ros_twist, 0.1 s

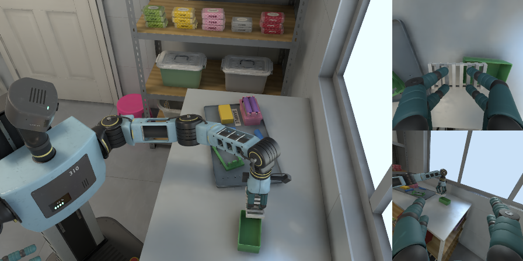R 413 -228 325, 51 86 -7, 84 -49 22, 112, tips 19 -66 131, 19 66 131, -19 66 131, -19 -66 131. L 587 360 97, 0 1 -100, 56 -83 -1, 31, tips 19 24 131, 19 -24 131, -19 -24 131, -19 24 131. Base. Camera 833 -207 987, -46 54 -70, 77 64 -1

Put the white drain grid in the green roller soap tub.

right_twist: {linear: {x: 0.001, y: -0.005, z: -0.001}, angular: {x: 0.00, y: 0.00, z: 0.00}}
right_gripper: {position: 0.112}
right_thumb: {thumb_x: 0.000, thumb_y: 0.000, thumb_z: 0.000}
right_index: {index_x: 0.000, index_y: 0.000, index_z: 0.000}
right_middle: {middle_x: 0.000, middle_y: 0.000, middle_z: 0.000}
right_ring: {ring_x: 0.000, ring_y: 0.000, ring_z: 0.000}
left_twist: {linear: {x: 0.068, y: -0.148, z: -0.034}, angular: {x: 0.05, y: 0.06, z: -0.20}}
left_gripper: {position: 0.016}
left_thumb: {thumb_x: 0.000, thumb_y: 0.000, thumb_z: 0.000}
left_index: {index_x: 0.000, index_y: 0.000, index_z: 0.000}
left_middle: {middle_x: 0.000, middle_y: 0.000, middle_z: 0.000}
left_ring: {ring_x: 0.000, ring_y: 0.000, ring_z: 0.000}
cmd_vel: {linear: {x: 0.000, y: 0.000}, angular: {z: 0.00}}
